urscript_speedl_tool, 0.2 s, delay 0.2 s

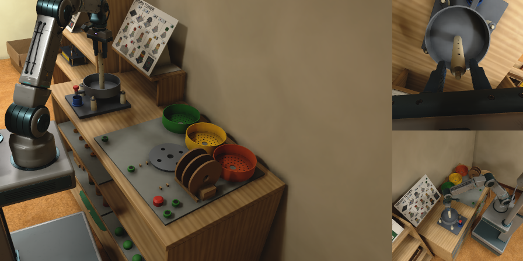R -379 677 1540, 0 100 0, -90 0 43, 38. Camera 942, 6 57 82, 99 -11 0

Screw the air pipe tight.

speedl(in_tool([0.000, 0.000, 0.000, 0.00, 0.00, -0.01]), a=5)
rq_move(168)
